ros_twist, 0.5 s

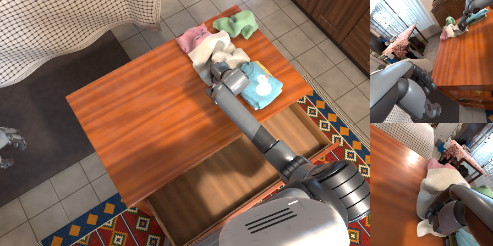R 592 -314 775, 3 -1 -100, 97 -24 3, 0, tips 16 52 118, 24 55 123, 6 56 123, -13 54 121. L 554 364 1067, 1 0 -100, -62 78 -1, 29, tips 16 -24 123, 26 -69 124, 6 -70 125, -15 -70 121. Base. Camera 143 74 1834, 32 -17 -93, -50 -87 -1

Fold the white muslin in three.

right_twist: {linear: {x: 0.012, y: 0.013, z: 0.059}, angular: {x: 0.00, y: 0.00, z: 0.00}}
right_gripper: {position: 0.000}
right_thumb: {thumb_x: 0.000, thumb_y: 0.000, thumb_z: 0.000}
right_index: {index_x: 0.000, index_y: 0.000, index_z: 0.000}
right_middle: {middle_x: 0.000, middle_y: 0.000, middle_z: 0.000}
right_ring: {ring_x: 0.000, ring_y: 0.000, ring_z: 0.000}
left_twist: {linear: {x: 0.000, y: 0.000, z: 0.000}, angular: {x: 0.00, y: 0.00, z: 0.00}}
left_gripper: {position: 0.030}
left_thumb: {thumb_x: 0.000, thumb_y: 0.000, thumb_z: 0.000}
left_index: {index_x: 0.000, index_y: 0.000, index_z: 0.000}
left_middle: {middle_x: 0.000, middle_y: 0.000, middle_z: 0.000}
left_ring: {ring_x: 0.000, ring_y: 0.000, ring_z: 0.000}
cmd_vel: {linear: {x: 0.000, y: 0.000}, angular: {z: 0.000}}
